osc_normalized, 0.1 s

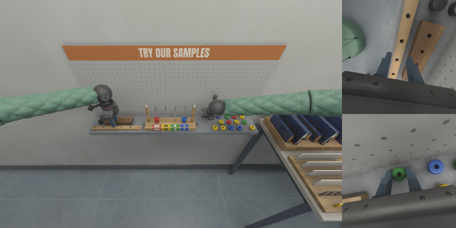R 799 -244 21, 57 -1 -82, -1 -100 0, 31. L 705 328 60, 0 0 -100, 100 0 0, 34. Base. Head 0 44. Camera 147 0 671, 72 -1 -70, -1 -100 0

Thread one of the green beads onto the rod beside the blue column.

[-0.020, 0.025, 0.118, 0.000, 0.000, 0.000, 0.56, 0.000, 0.000, 0.000, 0.000, 0.000, 0.000, 0.38, 0.000, 0.000, 0.000, 0.000, 0.000]
